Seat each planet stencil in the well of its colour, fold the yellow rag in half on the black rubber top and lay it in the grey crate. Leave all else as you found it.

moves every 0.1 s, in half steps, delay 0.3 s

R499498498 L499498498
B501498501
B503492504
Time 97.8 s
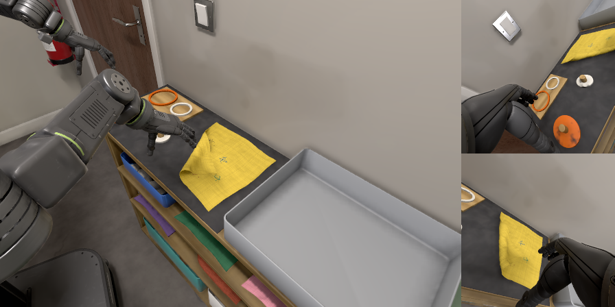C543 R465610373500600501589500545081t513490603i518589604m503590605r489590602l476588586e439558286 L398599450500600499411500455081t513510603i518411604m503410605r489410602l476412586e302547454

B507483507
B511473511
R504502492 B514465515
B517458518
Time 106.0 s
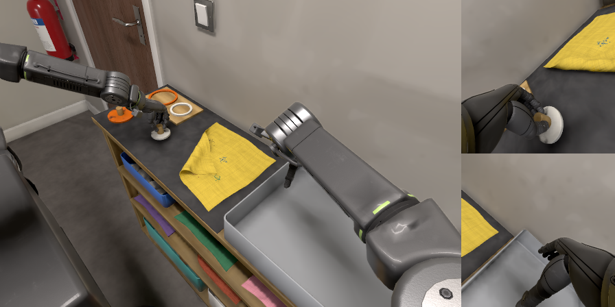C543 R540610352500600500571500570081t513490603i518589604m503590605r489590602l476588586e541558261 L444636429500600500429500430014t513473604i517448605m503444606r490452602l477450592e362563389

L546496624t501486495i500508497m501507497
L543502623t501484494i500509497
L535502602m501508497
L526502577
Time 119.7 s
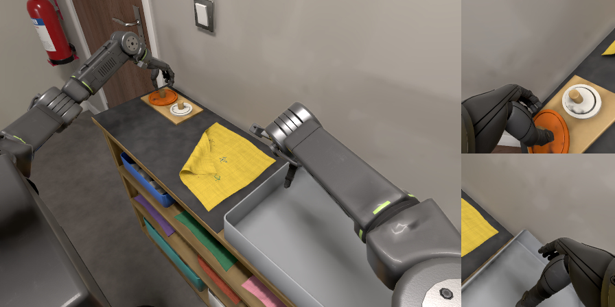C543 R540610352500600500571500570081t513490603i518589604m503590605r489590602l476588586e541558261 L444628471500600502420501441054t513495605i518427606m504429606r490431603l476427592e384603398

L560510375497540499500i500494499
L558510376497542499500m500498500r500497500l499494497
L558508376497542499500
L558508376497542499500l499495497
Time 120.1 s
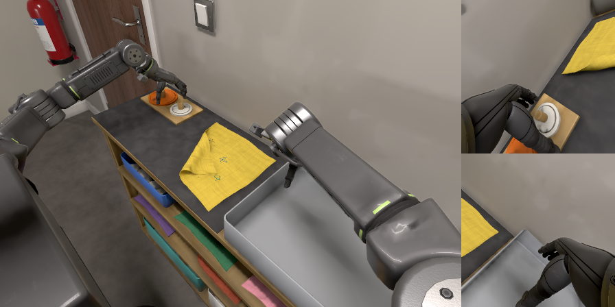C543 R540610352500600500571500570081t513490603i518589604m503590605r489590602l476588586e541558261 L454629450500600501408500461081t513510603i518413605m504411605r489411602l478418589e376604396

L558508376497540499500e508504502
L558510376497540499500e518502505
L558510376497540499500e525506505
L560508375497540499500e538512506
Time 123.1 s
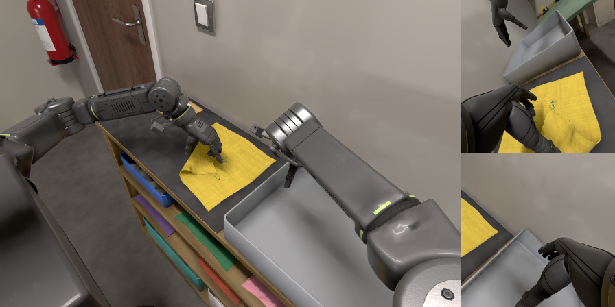C543 R540610352500600500571500570081t513490603i518589604m503590605r489590602l476588586e541558261 L483634389500600500404500529063t513511603i514411604m504459578r491463578l480457584e389608397

Lm500500496r500500497l501500498
Ll501500498
hold
Ll500500498
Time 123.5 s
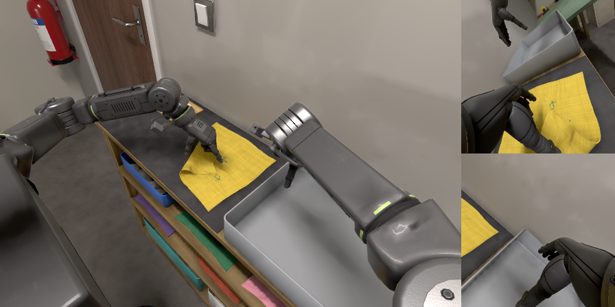C543 R540610352500600500571500570081t513490603i518589604m503590605r489590602l476588586e541558261 L483634389500600500404500529061t513511603i513411604m505463564r491467557l482467553e389608397

hold
Ll500500499
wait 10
L497502499t500489502i500510502
L496506498t500484502i500515502
L496508498t500484501i500515501
L499510498499502498500t500488500i500511500
L499512498t499500500i500501500
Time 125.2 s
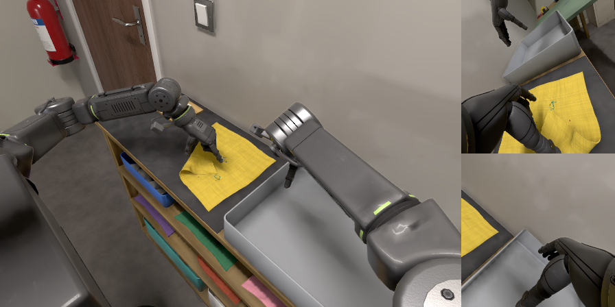C543 R540610352500600500571500570081t513490603i518589604m503590605r489590602l476588586e541558261 L483635389500600500404500529054t513506604i513416605m505463563r491467555l482467550e389608397

L499516498t499493500i500507500m500500498l500500499
L499518498t500496500i500502500m500500499
L499518498t500497500i500504500
L499518498t500501500l501500500
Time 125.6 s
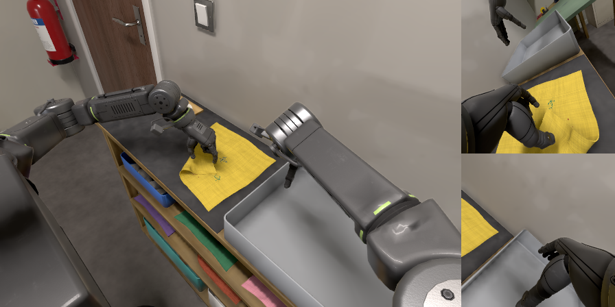C543 R540610352500600500571500570081t513490603i518589604m503590605r489590602l476588586e541558261 L483637389501600500405501530036t513494605i513428606m505463563r491467555l482467550e388609397

L499518498t500496499i500507499
L499518498t500499500i500501500
L499518498t500497500i500503500
L499516498t500501500i500497500
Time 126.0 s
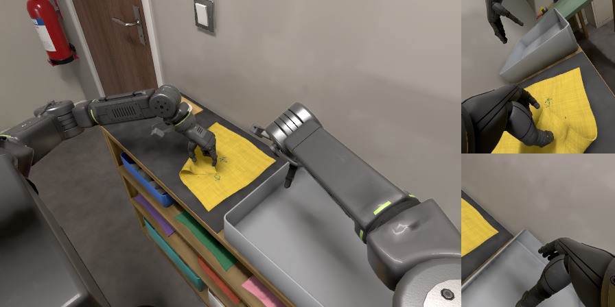C543 R540610352500600500571500570081t513490603i518589604m503590605r489590602l476588586e541558261 L483640388501600500405501530030t513490605i513432606m505463562r491467555l482467550e388610396

L499516498
L499512498i500498500
L499510498
L499506498
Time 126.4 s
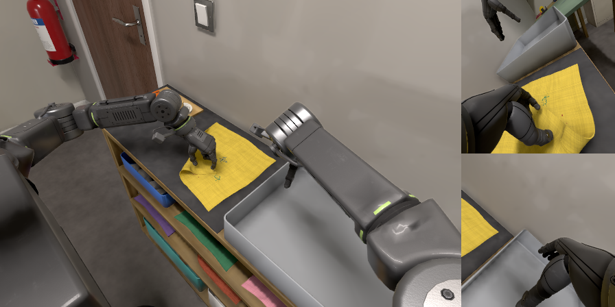C543 R540610352500600500571500570081t513490603i518589604m503590605r489590602l476588586e541558261 L483643389501600500405501530027t513488605i513434605m505463562r491467555l482467550e387612396

hold
hold
hold
L499500498
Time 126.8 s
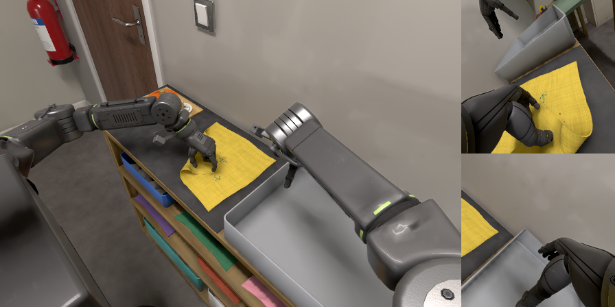C543 R540610352500600500571500570081t513490603i518589604m503590605r489590602l476588586e541558261 L483645389501600499405501530028t513489604i513433605m505463562r491467555l482467550e387612396

L499502498
hold
hold
hold
L501502497
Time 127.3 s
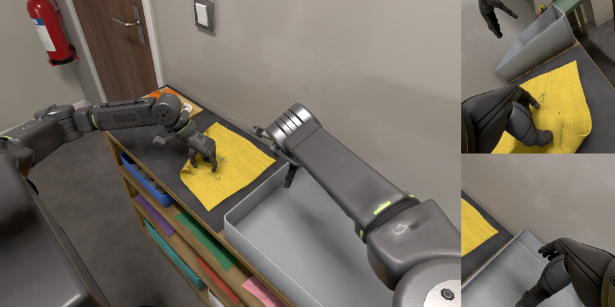C543 R540610352500600500571500570081t513490603i518589604m503590605r489590602l476588586e541558261 L483646389501600500405501530028t513489604i513433605m505463562r491467555l482467550e387612396

hold
L499502498
hold
L499500498
hold
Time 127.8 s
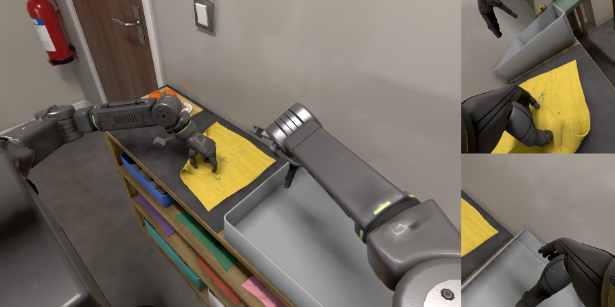C543 R540610352500600500571500570081t513490603i518589604m503590605r489590602l476588586e541558261 L483646389501600500405501530028t513489604i513433605m505463562r491467555l482467550e387612396

hold
L499502498
L499504498
hold
Lt500499500
hold
Li500501500
hold
Lt500497500i500503500
Lt500495500i500505500
L498502501
Lt500495500i500505500
Lt500495500i500505500
Li500505500
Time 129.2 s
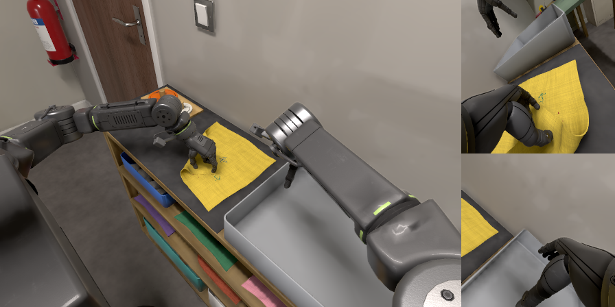C543 R540610352500600500571500570081t513490603i518589604m503590605r489590602l476588586e541558262 L483646389501600500405501530026t512487604i512434605m505463562r491467555l482467550e387613396

Lt500496500i500506500
Lt500495500i500506500
Li500507500
Lt500495500i500507500
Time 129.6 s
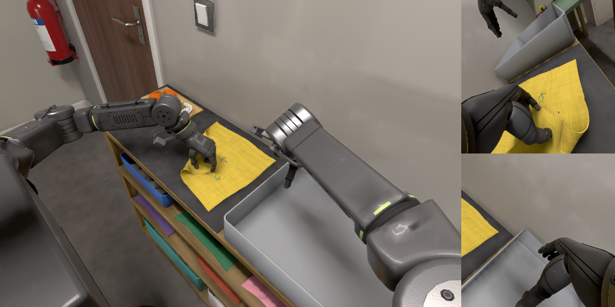C543 R540610352500600500571500570081t513490603i518589604m503590605r489590602l476588586e541558262 L483646389501600500405501530022t513485605i512437606m505463562r491467555l482467550e387613396

Lt500495500i500508500
Lt500495500
Lt500495500i500504499
Lt500495500
